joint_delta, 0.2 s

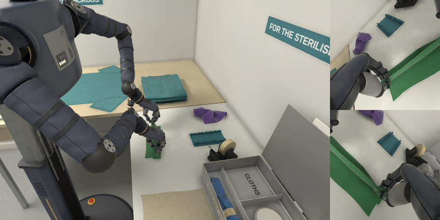R joints 42 10 -100 88 4 -65 81, 398 82 900, 0 -1 -100, 93 36 0, 0, tips 16 39 124, 21 52 126, 4 52 125, -13 47 122, -27 50 110. L joints 47 61 -114 113 -12 -56 113, 354 278 902, 0 0 -100, -100 -9 0, 1, tips 15 -41 122, 21 -55 124, 4 -57 124, -13 -53 122, -28 -55 109. Torso joints 937. Base. Camera 496 -663 1611, -6 83 -56, 100 6 -1

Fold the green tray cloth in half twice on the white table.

R502499502496506504496500t501506498i500496498m500499499r500500500l500501500 L503499500497507504496499t500498499i500501499m500500500l500500500 B500500500
